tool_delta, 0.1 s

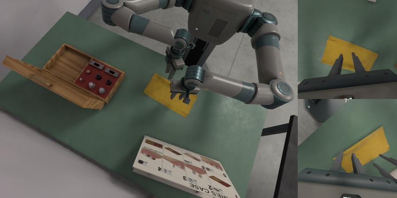R 151 820 445, -5 99 -13, 29 -11 -95, 35. L 184 817 303, -7 100 3, -100 -7 3, 36. Base. Camera 900, 4 94 33, 100 -4 0

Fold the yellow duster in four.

R515526494501502460504 L519541494508492539503 B500500500
